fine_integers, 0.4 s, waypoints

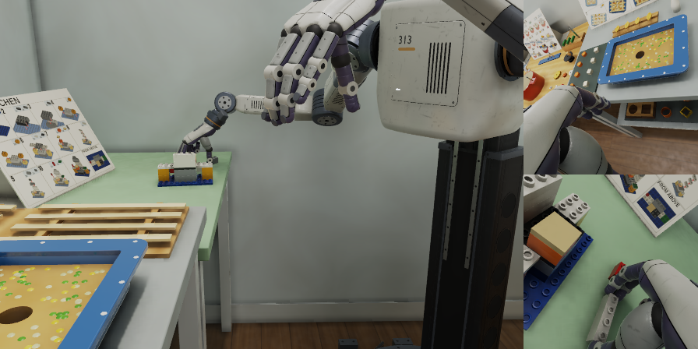R 268 -735 781, 0 0 -100, 89 -46 0, 58, tips 15 10 125, 24 83 125, 6 84 125, -10 40 61, -21 40 55. L 592 199 1085, 0 0 -100, -100 0 0, 96, tips 15 12 123, 21 -106 124, 4 -106 125, -13 -107 122, -28 -104 102. Base. Camera 941 592 1150, -55 -79 -26, -82 58 -1
26815,-73524,78125,-26808,-16349,-41,5824,1494,1031,12451,2385,8344,12530,606,8366,12508,-960,4004,6057,-2118,3957,5504,59219,19867,108532,22200,-22207,-2,9600,1501,1197,12309,2112,-10565,12424,396,-10618,12530,-1256,-10691,12154,-2814,-10437,10222,0,0,0

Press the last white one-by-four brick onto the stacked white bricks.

26957,-73379,80012,-26802,-16345,-33,4327,1598,2956,12246,2272,7210,12449,604,7343,12333,-957,4103,5673,-2108,4083,5238,59221,19895,108517,22200,-22207,-2,9600,1501,1197,12309,2112,-10565,12424,396,-10618,12530,-1256,-10691,12154,-2814,-10437,10222,1,1,0
